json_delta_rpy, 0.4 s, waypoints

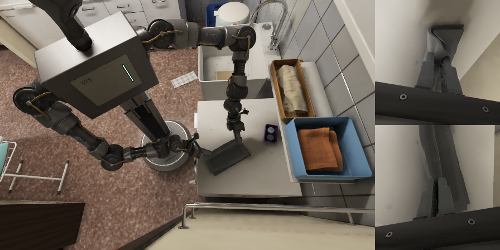R 471 232 73, 49 64 -60, 81 -7 59, 5. L 486 418 72, 58 -13 -80, 80 -6 59, 12. Base. Camera 682 107 1042, -40 10 -91, 50 86 -12

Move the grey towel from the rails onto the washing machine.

{"right": {"position": {"x": -33.5, "y": 3.6, "z": -25.2}, "rotation": {"roll": -0.2, "pitch": 2.1, "yaw": -0.5}, "grip": 0.06}, "left": {"position": {"x": -33.0, "y": 2.6, "z": -26.1}, "rotation": {"roll": 0.1, "pitch": 2.2, "yaw": 0.0}, "grip": 0.09}}
